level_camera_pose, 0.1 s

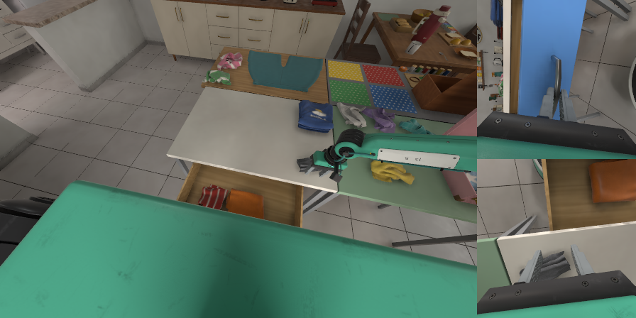R 318 597 303, -11 99 3, -98 -12 15, 52. L -33 785 86, 32 46 83, -15 89 -44, 12. Base. Head 12 58. Camera 1503, 0 85 53, 100 0 0
R580649326489599503402488515052 L492696272532546583485589456012 B500500500 E500500

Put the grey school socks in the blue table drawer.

R587649331491600503401491514052 L492696271533547582485588456000
